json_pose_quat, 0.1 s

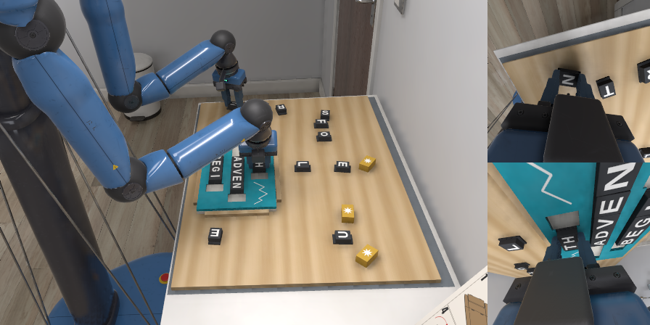R 433 69 826, 0 42 -91, -100 1 0, 33. L 358 406 819, 7 16 -99, 91 -41 0, 33. Base. Camera 443 -947 1590, -4 80 -60, 100 1 -6
{"right": {"position": [0.433, 0.069, 0.826], "rotation": [0.151, -0.688, 0.694, 0.152], "gripper": 0.033}, "left": {"position": [0.358, 0.406, 0.819], "rotation": [0.048, -0.836, -0.543, -0.072], "gripper": 0.033}, "base": [0.000, 0.000, 0.000]}

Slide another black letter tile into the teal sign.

{"right": {"position": [0.434, 0.072, 0.826], "rotation": [0.151, -0.688, 0.693, 0.153], "gripper": 0.049}, "left": {"position": [0.357, 0.401, 0.837], "rotation": [0.047, -0.844, -0.530, -0.071], "gripper": 0.026}}
